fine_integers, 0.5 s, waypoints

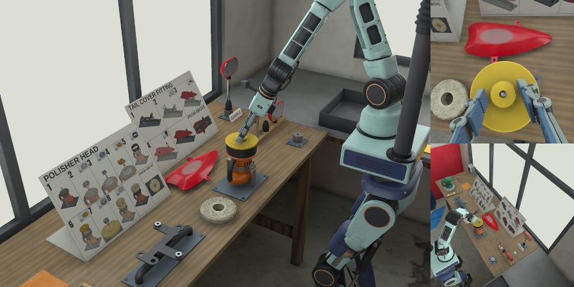R 452 195 220, 42 12 -90, 30 -95 1, 51. Base. Camera -304 1548 1093, 47 -72 -51, -84 -54 -1
45190,19506,22029,-29701,-4537,-6865,5140,0,0,0

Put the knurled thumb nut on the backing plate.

45244,19416,24732,-29663,-4643,-6675,4994,-3,3,0
